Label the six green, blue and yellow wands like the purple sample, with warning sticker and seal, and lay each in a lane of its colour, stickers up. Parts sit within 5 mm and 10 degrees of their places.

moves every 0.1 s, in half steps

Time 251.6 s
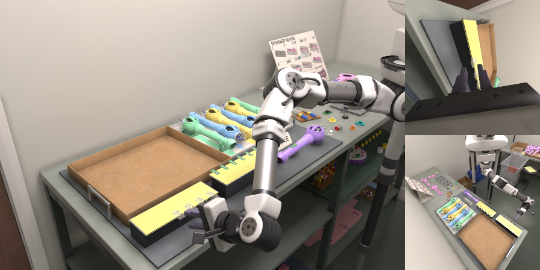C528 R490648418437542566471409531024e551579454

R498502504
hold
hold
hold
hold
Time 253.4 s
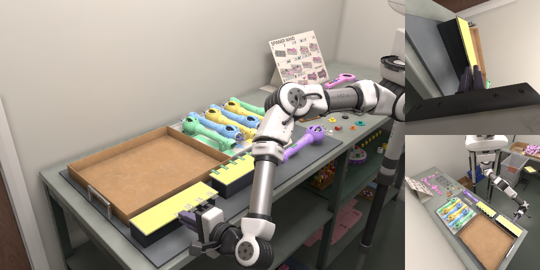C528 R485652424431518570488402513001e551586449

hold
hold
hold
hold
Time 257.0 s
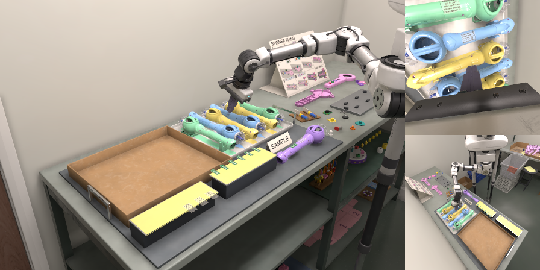C528 R525643572474593527437462568000e629573567

R500502500
hold
hold
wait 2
R500510498
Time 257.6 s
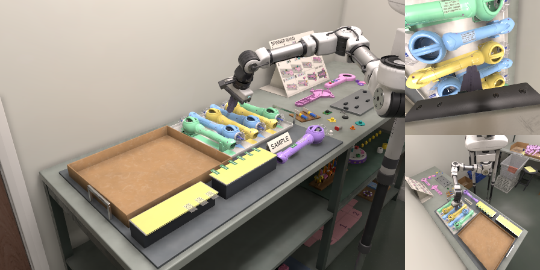C528 R525643572474593528437462568000e629573567

R498518498500500500526
R498516498
hold
hold
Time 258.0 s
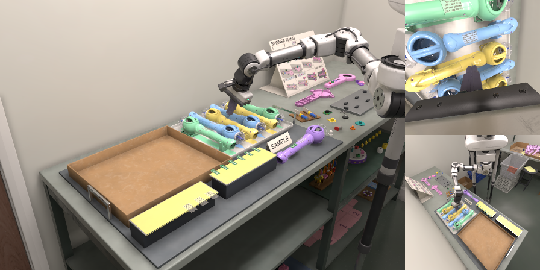C528 R525645572474593528437462568000e628575567

hold
hold
hold
hold
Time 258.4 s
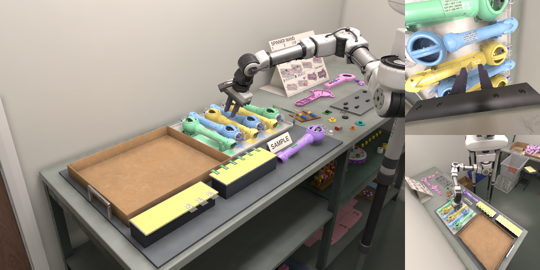C528 R525645572474593528437462568026e628575567

R500500500498500498500
R502506498490500490500
R504514496480500480500
R504520496472500474500
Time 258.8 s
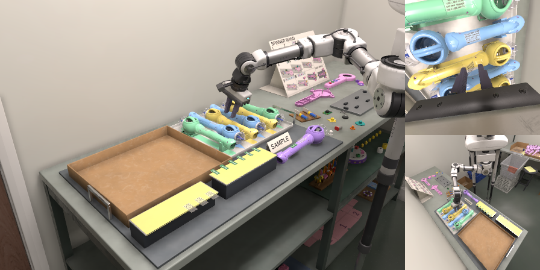C528 R526647571481596521435472571026e625576567

R502520496470500472500
R502518498474500474500
R500518498480500480500
R502518500486500488500
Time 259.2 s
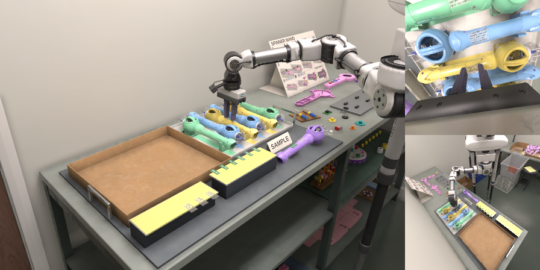C528 R526651571499600502432498574026e616581566

R502516498492500492500
R502510500
hold
hold
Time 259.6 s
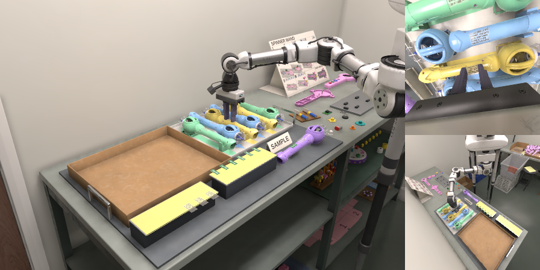C528 R526652571502600498432503573026e614582566

R502506498500500500505
R504506498
hold
R504504498
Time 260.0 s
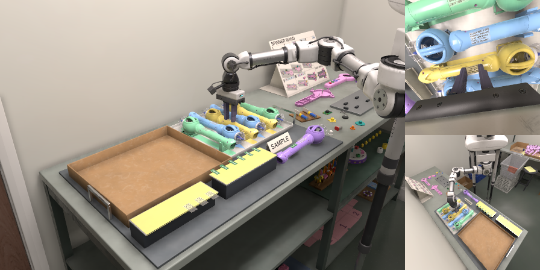C528 R526652571501600498432502573026e615582566

R504496498
R502488498
R506486494498500498500
R510490490496500496500
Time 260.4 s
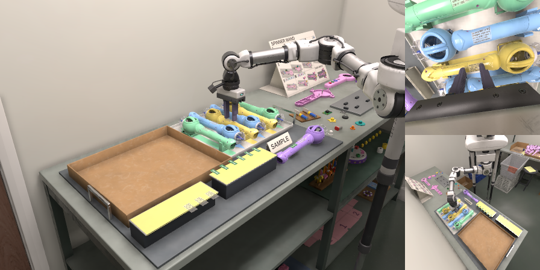C528 R527650570502600497432503573031e615581566

R510498490496500496500
R508504492496500496500
R506508494
R502510498
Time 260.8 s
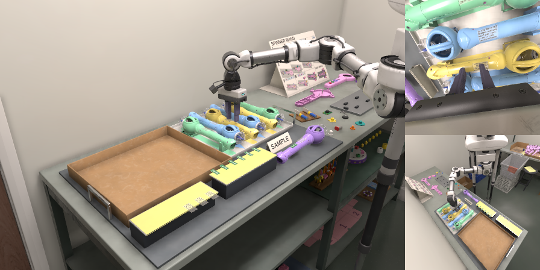C528 R529651568505600495432507573031e615582566

R500510500
R500510500
R500506500
hold
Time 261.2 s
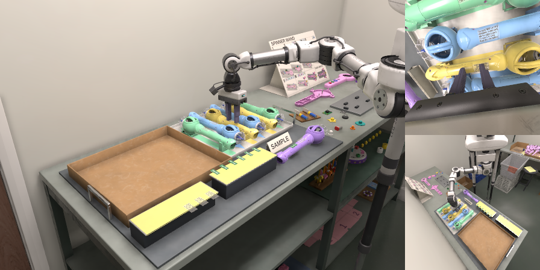C528 R529652568504600495432507573031e615582566

hold
R500478500
R498454494502500500493
R492448462508500506500
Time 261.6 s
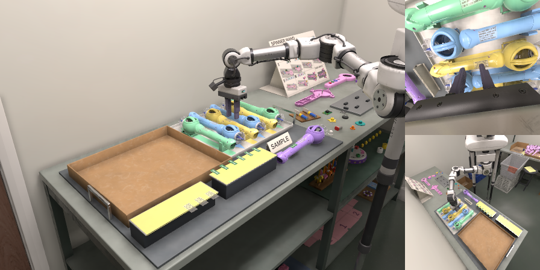C528 R528646567504600496432506573031e616580566

R485462426512500512500
R481480400516500516500
R477492388520500518500e490478492
R477498384520498520500e476480488
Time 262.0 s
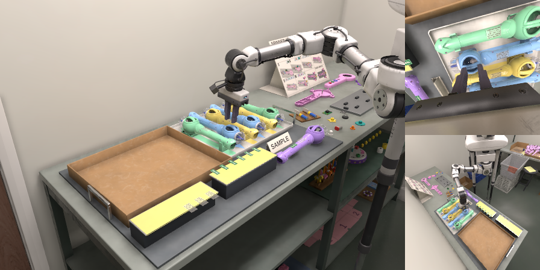C528 R524642545492599509433488573024e615573565

R475500384520498520500
R475498384520500520500
R477498384520500520500
R477498386518500520500
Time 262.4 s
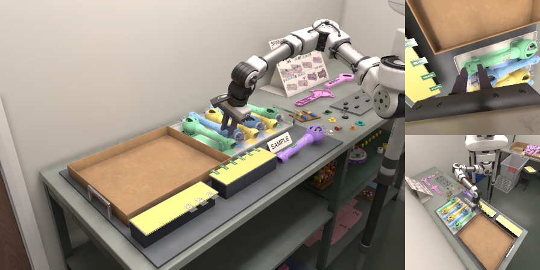C528 R519642520478594524435467569024e605567559

R477498386518500518500e416508463
R477496384520500518500e404524455
R475498384520500520500e397508435
R475496384520500520500e397492417
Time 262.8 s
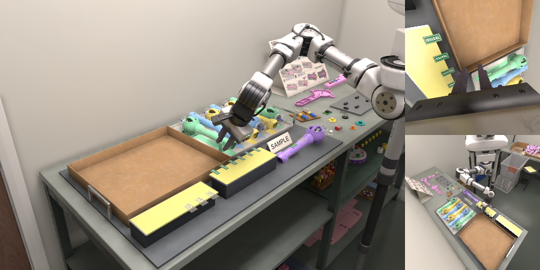C528 R513641496465586537441449563024e585568549

R477494384520500520500
R477496384520500520500
R477496384520498520500
R477496384520498520500
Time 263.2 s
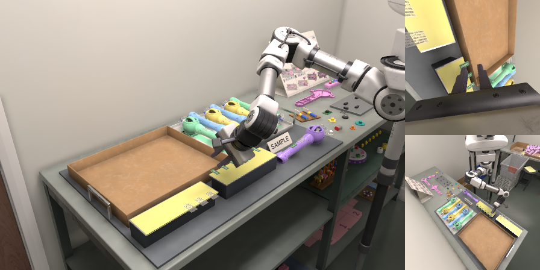C528 R509640474455575548448434555024e564567526

R477494382520500520500e431500359
R479494382520500520500e443506354
R479494382520498520500e457512358
R479496382520498520500e469522358
